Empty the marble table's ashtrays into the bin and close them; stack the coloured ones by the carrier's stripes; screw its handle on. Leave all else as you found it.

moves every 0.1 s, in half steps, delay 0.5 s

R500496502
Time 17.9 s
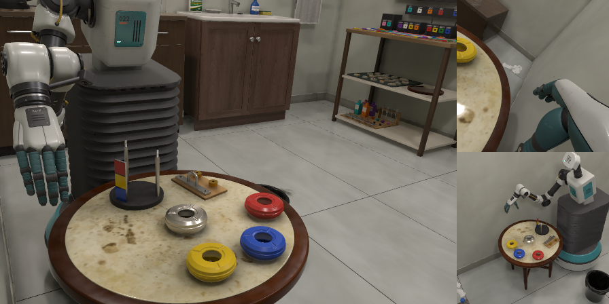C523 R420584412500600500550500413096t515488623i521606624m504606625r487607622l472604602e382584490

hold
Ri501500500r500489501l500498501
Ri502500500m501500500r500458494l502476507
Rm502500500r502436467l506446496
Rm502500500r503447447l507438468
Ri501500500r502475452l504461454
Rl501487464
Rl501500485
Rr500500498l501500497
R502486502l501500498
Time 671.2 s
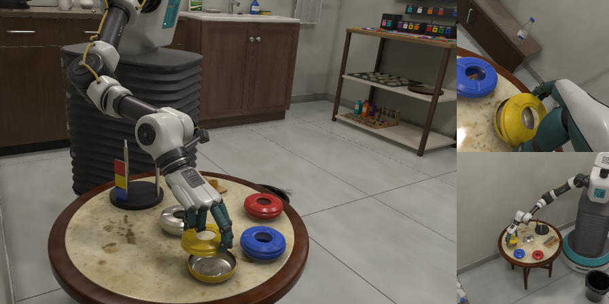C523 R490611414509599492573488432091t516494624i524600625m506600626r490542556l478541551e414554494

hold
hold
R500496502
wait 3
R500512504498500500500
R500530504
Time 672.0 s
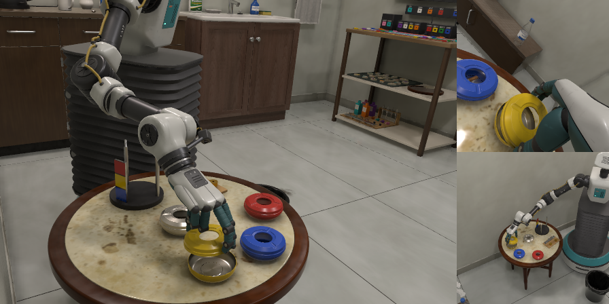C523 R491611414509599491573487433091t515494624i524600625m506600626r490542556l478542551e416555495

R500538504498500500500
R500528502
R502516500
R506504498
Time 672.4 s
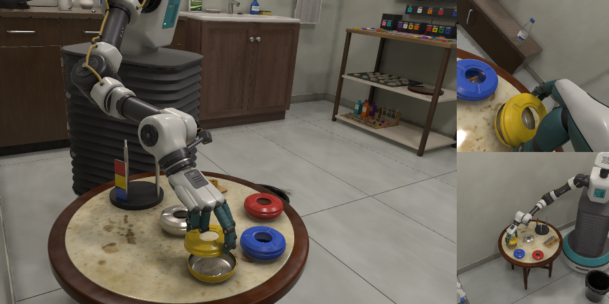C523 R491611414509599491573487433091t515494624i524600625m506600626r490542556l478542551e416555495

R508498496
R508496494
R506498494502500504500
R504502496506500508500
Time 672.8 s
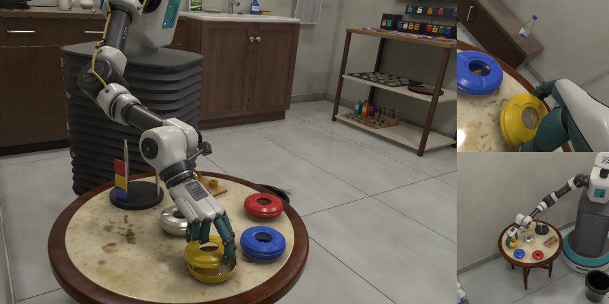C523 R491617414509599490573487433091t515494624i524600625m506600626r490542556l478542551e420558497

R504502498510500510500
R502502500510500510500
Rt500524502i498485502m502489500r500501500
hold
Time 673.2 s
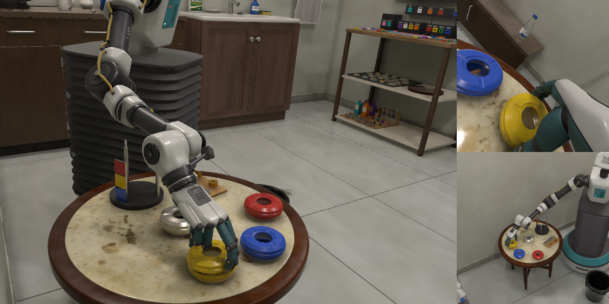C523 R493619412509599490573487433091t515494624i524600625m506600626r490542556l478542551e424558497

hold
hold
Rt501518502i498489502m500492500
Rt500506501i499496501m500497500
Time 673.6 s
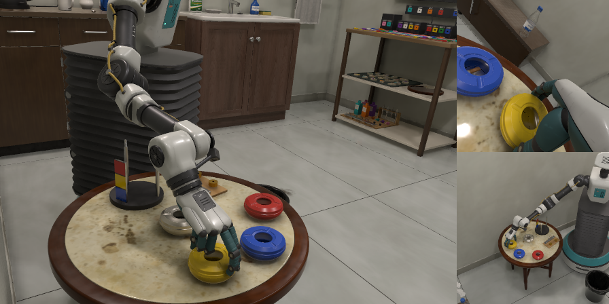C523 R494621411503600496574495432091t515494624i524600625m506600626r490542556l478542551e433556496

Rt500499500i500501500m500501500
Rt500497500i500503500m500503500
Rt500496499i500505499m500505500
Rt501496499i500505499m500505500r500499502l501498502
Rr500498506l501498505
Rt501499500i500501500r500499505l500499504
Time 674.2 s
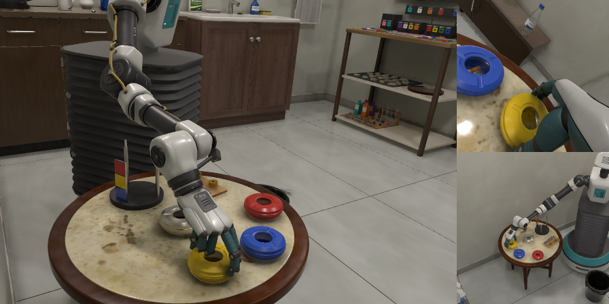C523 R493621411502600497574496432092t515493624i524600625m507600626r490543556l478542551e434556496

Rr500499503l500499503
Rr500500502l500500502
Rr500500502
Rr500500502l501500502
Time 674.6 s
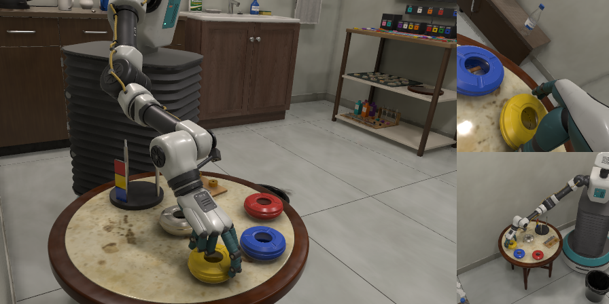C523 R494621411502600497574496432096t514489623i524605624m507605626r490542556l478541551e434556496

Rr500500502
Rr500500502l500500502
Rr500500502l500500502
R500492504
R500488504
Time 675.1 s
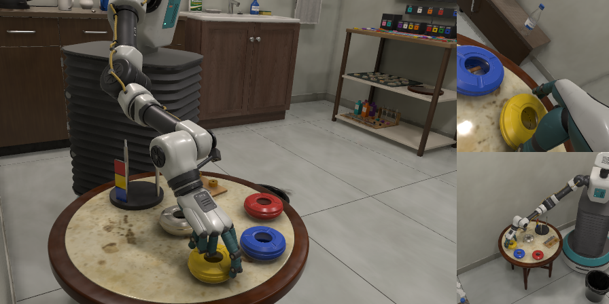C523 R493621411502600497574496432096t515488623i524606624m507606626r490541563l478540557e434556496

R502474506500502500500
R508460510500508500500
R524464522500520500500
R540478534500530500500
R550488542500536500500
R550488540500536500500
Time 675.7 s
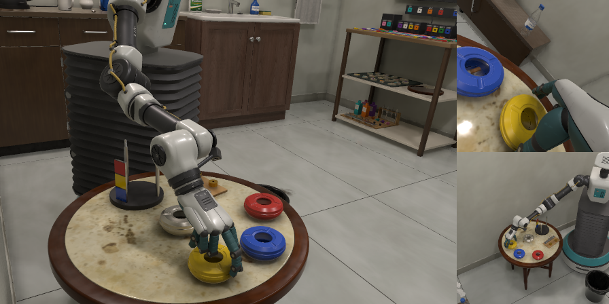C523 R494620412502600497573496432096t515488623i524606624m507606626r490541565l478539560e433556496

R550488540502538500500
R552488540502538500500
R552490542500538500500
R550490542500536500500
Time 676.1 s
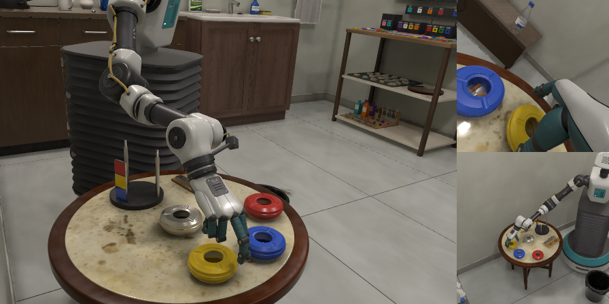C523 R499615415502600497564497424096t515488623i524606624m507606626r490541566l478539560e432559499

R542490534500530500500
R534490528500524500500
R518492518500514500500
hold
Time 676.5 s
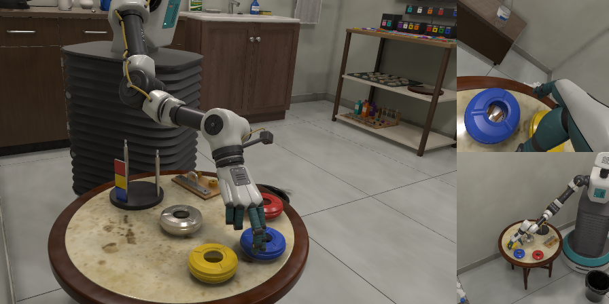C523 R511613424501600498538497408096t515488623i524606624m507606626r490541566l478539560e442563506

hold
hold
hold
R502512500
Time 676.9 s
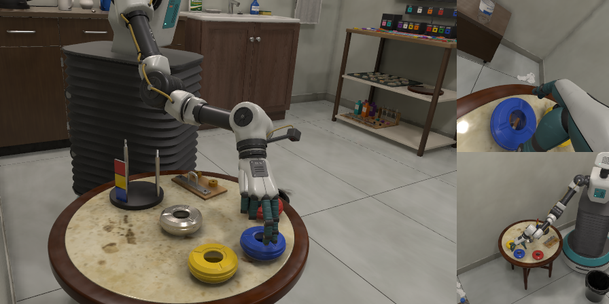C523 R519612431500600497519497402096t515488623i524606624m507606626r490541566l478539560e454564512

R504526498
R504532500
R502528502
R500524504
R498518502
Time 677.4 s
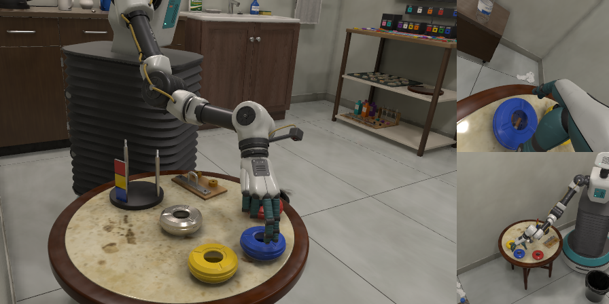C523 R519612431500600497518497402096t515488623i524606624m507606626r490541566l478539560e455564512

R498508502
hold
hold
R498496502
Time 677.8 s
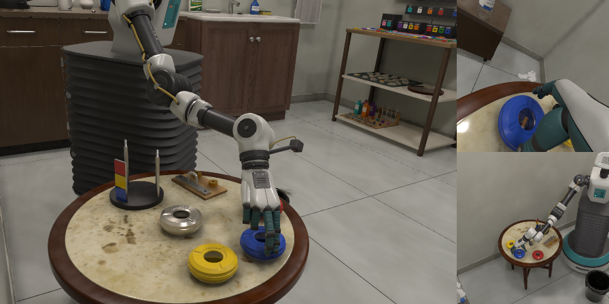C523 R520619430500600498518498402096t515488623i524606624m507606626r490541566l478539560e458563513

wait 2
Rt500512501i500488501m500488499
hold
Rt500509501i500488500m500489500
Rt500508503i500499501m500501501
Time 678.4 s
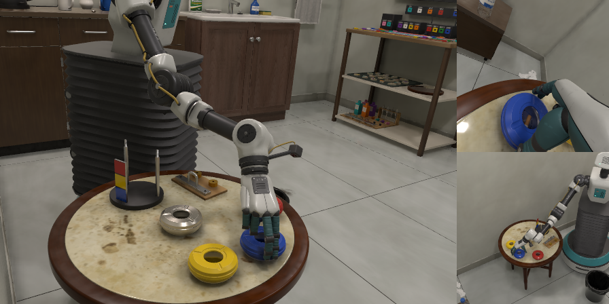C523 R520622430500600498518498402096t515488623i524606624m507606626r490541566l478539560e459562514

Rt501518505i499497502m499498501r500500498l501500498
Rt501527505i499493503m499494501r500500497
Rt501525503i499488503m500489500l501500497
Rr500500497
R496488504t501522502i499487502r500500497l501500497
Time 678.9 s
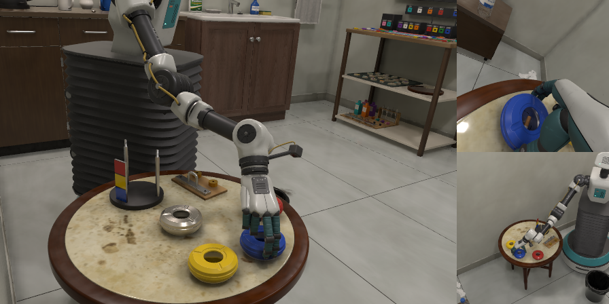C523 R520622430500600498518498402094t515490622i524599624m507599625r490541566l478539560e459562514

R494470508
R480462522498502500500r500500497l500500498
R460472546l500500498
R444490566
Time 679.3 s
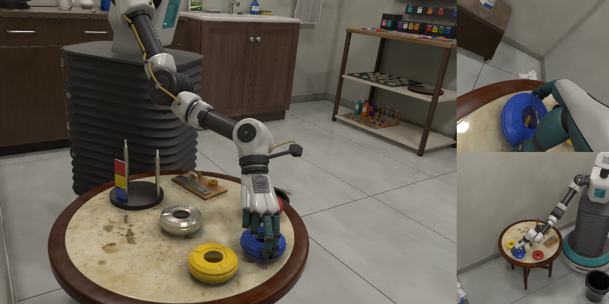C523 R520622430500600498518498402092t515494625i524601625m506601626r490541563l479539557e459562514

R436496576r500501498l500501498
R436502576
R446514564
R462526546r500501498l500501499
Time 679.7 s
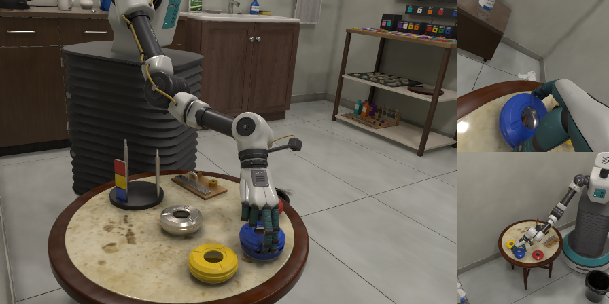C523 R519617432500600497518497402092t515494625i524600626m506600625r490540560l479539555e455565514

R478530526502500500500
R490528512
R496524504
R498520504
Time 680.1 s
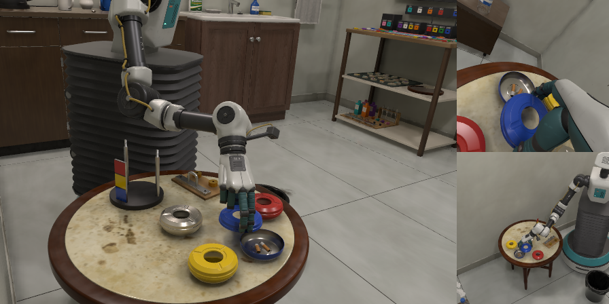C523 R507617446500600497518497402092t515494625i524600625m506600625r490541558l479540552e435575519

R500508502
hold
hold
hold
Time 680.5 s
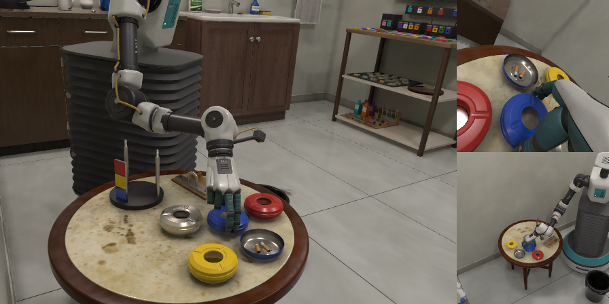C523 R501623453500600497518497402092t515494625i524600625m506600625r490542556l478541551e428578523

hold
hold
R500498500
hold
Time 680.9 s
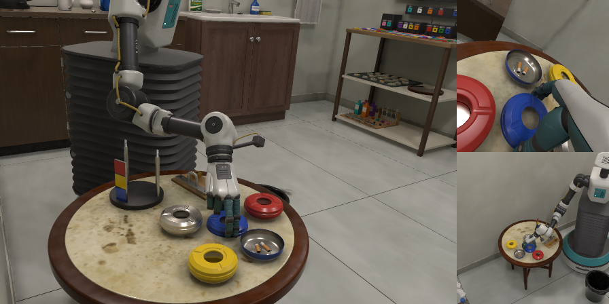C523 R501626453500600498518498402092t515494625i524600625m506600625r490542556l478541551e429578524

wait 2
Rt501515503i499492502m500493501r500501500
Rt500503500i500498500m500498500r500501500
Rt500499500i500502500m500502500r500499500
Rt500497499i500503500m500504500r500499500
Rt500497499i500504499m500505500
Rt500497499
Ri500503499
hold
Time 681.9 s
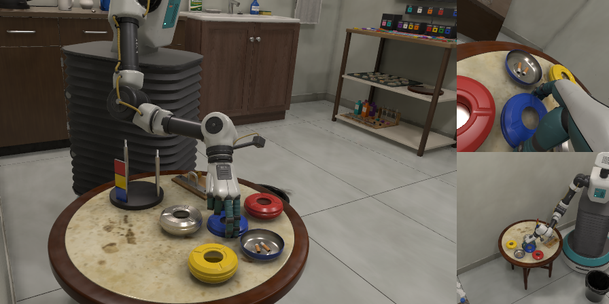C523 R501626453500600498518498402093t515493624i524601625m506601626r490543556l478541551e429578523

Rr500500501l500500501
Rr500500503
Rr500499504l501498505
Rr500499507l500499503
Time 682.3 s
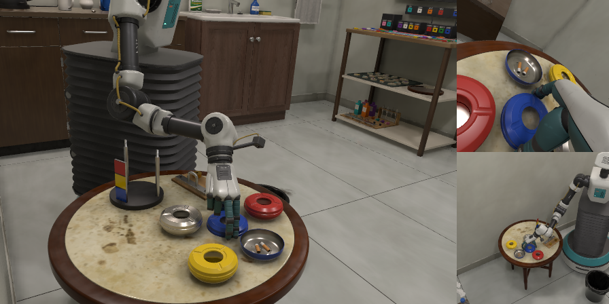C523 R501626453500600498518498402096t515490623i524603625m506605625r491542556l478541551e429578524

hold
Rl500500502
Rr499500502
Rr499500502
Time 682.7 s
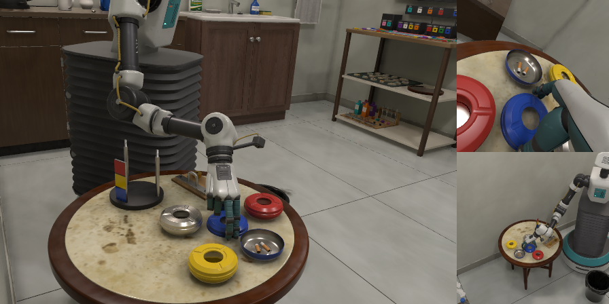C523 R501626453500600498518497402096t515488623i524606624m506606625r491542557l478541552e429578524

Rl500500502
Rr500500501
Rl500500502
hold
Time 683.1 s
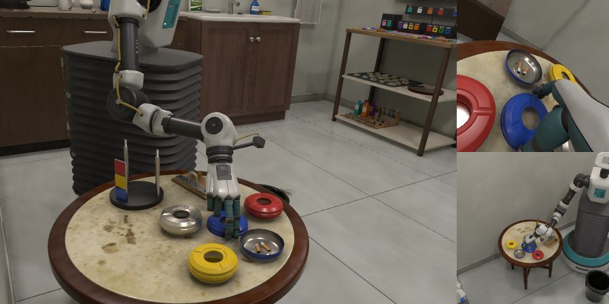C523 R501626453500600498518497402096t515488623i524606624m506606625r491540564l478540556e429578524

Rl501500501
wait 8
R498494502
R500486500
R504468496
R516454484
R540460456
R560472430
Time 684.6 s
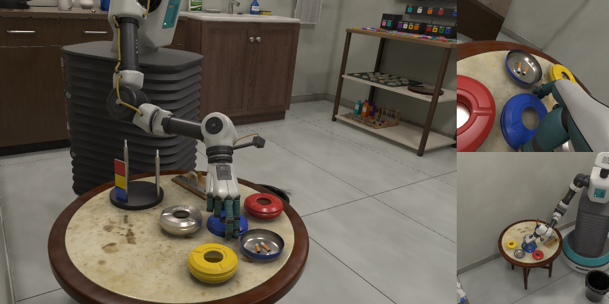C523 R501626453500600498518497402096t515488623i524606624m506606625r490540566l479540559e429578524

R568478420
R564480426500500500500
R550482442
R534486462
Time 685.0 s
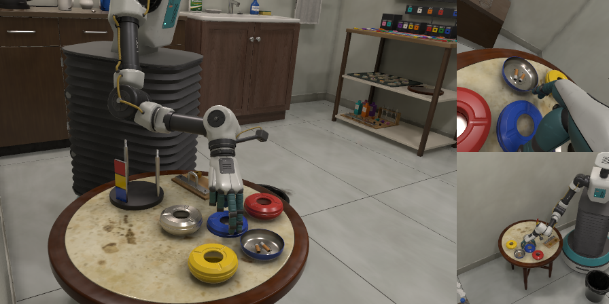C523 R504620450500600497518497402096t515488623i524606624m506606625r490540566l479540559e430577522

R516492482
R504494496
hold
hold
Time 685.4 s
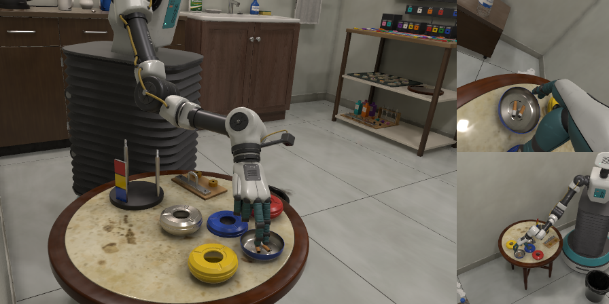C523 R517617434500600498518498402096t515488623i524606624m506606625r490540566l479540559e450568515

R500496502500500500500
hold
R498498504
R496510504
R496522506
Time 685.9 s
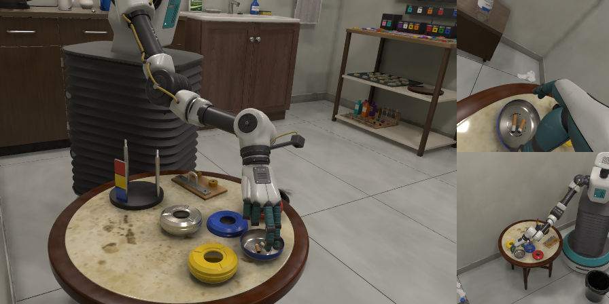C523 R520616430500600498518498402096t515488623i524606624m506606625r490540566l479540559e458563513

R498526506
R498522504
R498518502
R498514502
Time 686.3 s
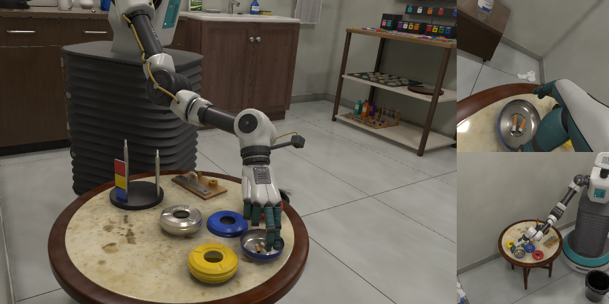C523 R520616430500600498518498402096t515488623i524606624m506606625r490540566l479540559e458562513

R498508502
hold
hold
hold
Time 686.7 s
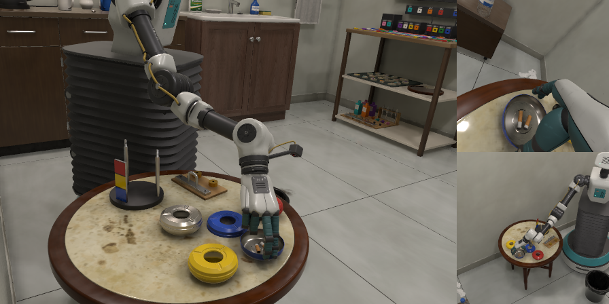C523 R520622431500600498518498402096t515488623i524606624m506606625r490540566l479540559e459563514

hold
hold
R498494504
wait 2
R498494502t500502501i500499501m500499500
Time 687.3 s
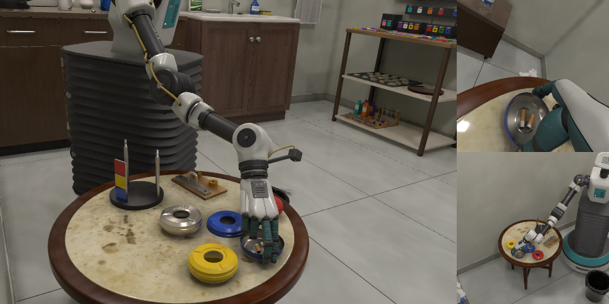C523 R520625431500600498518498402096t515488623i524606624m506606625r490540566l479540559e460562514

Rt500510501i500488501m500488500
Ri500488501
Rt500510501i500496500m500489500
Rt501509504i500499501m500501500
Rt501518506i499495502m500498501r500500497l500500498
Rt501526506i499489503m500492501
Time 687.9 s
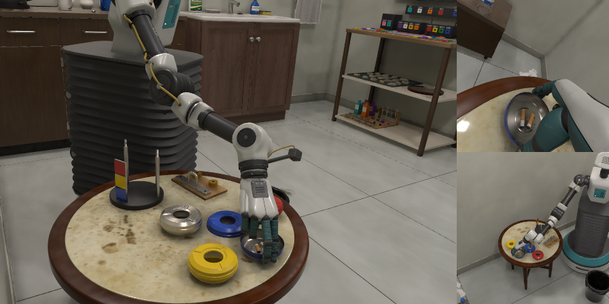C523 R520624431500600498518498402096t515488623i524605624m506606625r490540566l479540559e460562514

Ri499487503m500489501r500500497l501500497
Ri499485503r500500497
R498484506500498500500r500500497l501501498
R496464514500494500500t500521503m500489500l500500498
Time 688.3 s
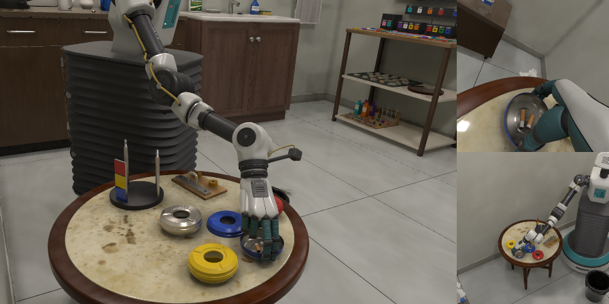C523 R520624431500600498518498402095t515489621i524600625m506599625r490540566l479540559e460562514

R496448532500488500500r500500497l500500498
R494442552500480500500
R494446568500472500500t500522503r500501497l500501498
R494450580500466500500
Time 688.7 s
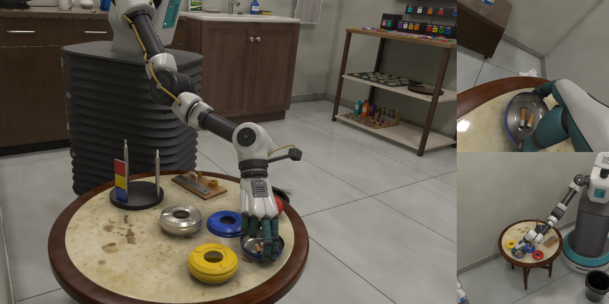C523 R520624431500600498518498402092t515494625i524601625m506601626r490540563l479540556e460562514

R494458588500464500500
R492472592500462500500r500501498l500501498
R492484594502460500500
R494494594502460500500
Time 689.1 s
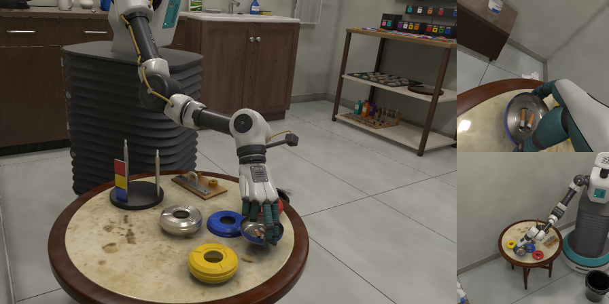C523 R519616437500600498526498403092t515493625i524601625m506600626r490540559l479540554e452568515

R494496594502460500500r499502499
R492498594502462500500
R492496590500462500500
R494498574500470500500
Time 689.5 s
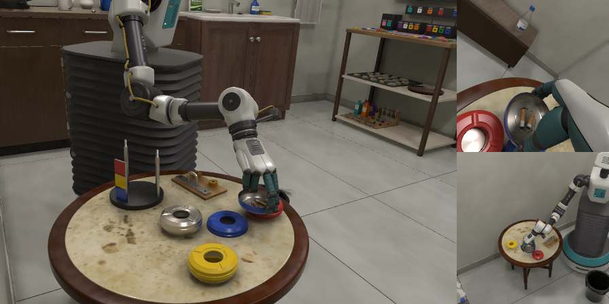C523 R518608454501600497549497413092t515493625i524601625m506600626r490541557l478541552e438574519

R496496552502478500500
R498498528502488500500
R500496510
hold
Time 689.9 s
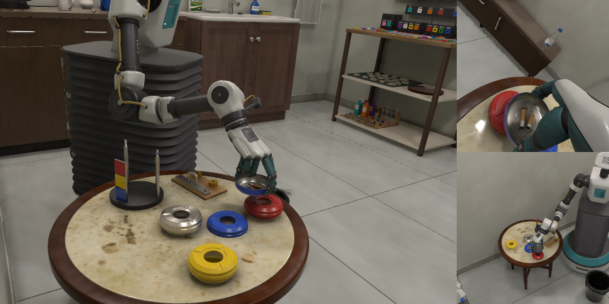C523 R517608473501600498571498430092t515493625i524601625m506600626r490543556l478542551e429579526

hold
hold
hold
R500498500
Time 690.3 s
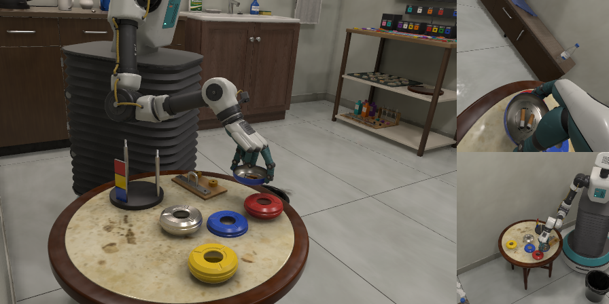C523 R516608484501600499582498442092t515493625i524601625m506600626r490543556l478542551e425582531

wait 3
R500496502 B500500503
B500500513
Rt501521503i498486502 B500500528
B500500542
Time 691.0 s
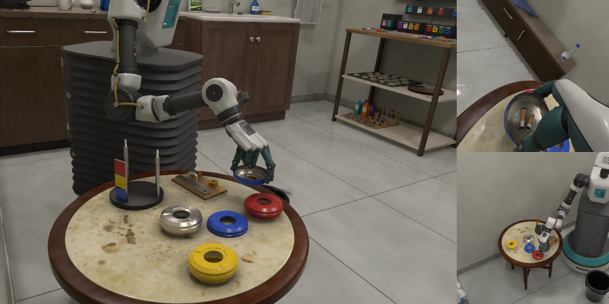C523 R516608484501600499582498443092t515493625i524601625m506600626r490543556l478542551e425582531

B500500555
B500500565
B500500570
B500500574
B500500575
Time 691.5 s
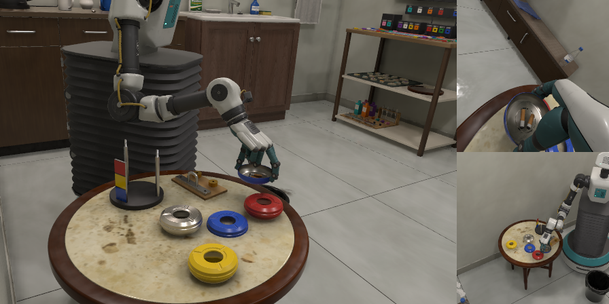C523 R521608488501600499584498446092t515493625i524600626m506600626r490543556l478542551e428582532

B500500571
B500500564
B500500555
B500500545
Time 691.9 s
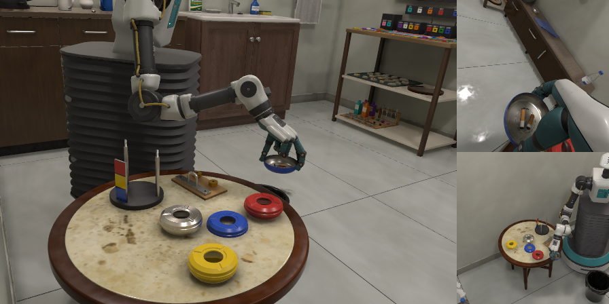C523 R541608508501600499593498462092t515493625i523600625m506600626r490543556l478542551e442582535

B500500531
B500500516
hold
hold
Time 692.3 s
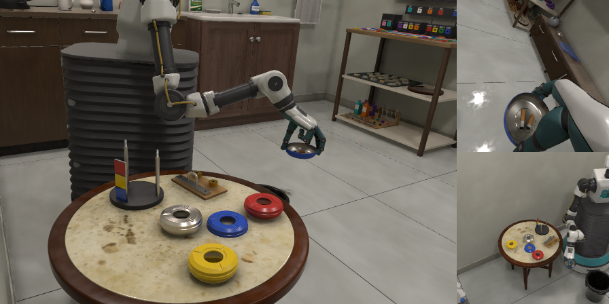C523 R558608533501600500598499480092t515493625i523600625m506600626r490543556l478542551e458582541

hold
hold
R496498504500498500500
R488508518500488502500
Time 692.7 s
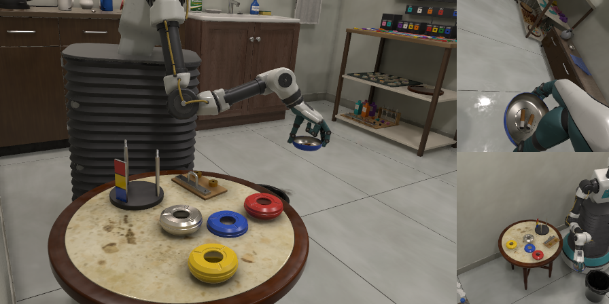C523 R566608551501600500600499492092t515493625i523600625m506600626r490543556l478542551e464582545

R478522536500474502500
R464538560500458504500
R452550578500448504500
R446558592504442502500
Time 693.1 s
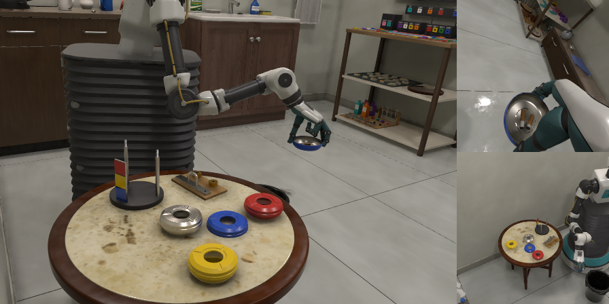C523 R566608550502600500600498492092t515493625i523600625m506600626r490543556l478542551e464582545

R444560596510442502500
R444560598520448504500
R444558600530456506500
R450550596540470512500
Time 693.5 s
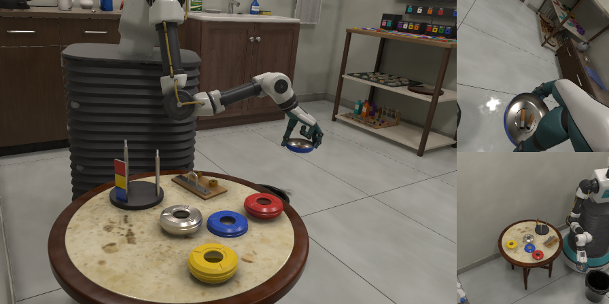C523 R561614559499600500599501514092t515493625i523600625m506600626r490543556l478542551e461583548

R458542592548482520500
R466532580552494528500
R472524568552502532500
R478518556552508534500
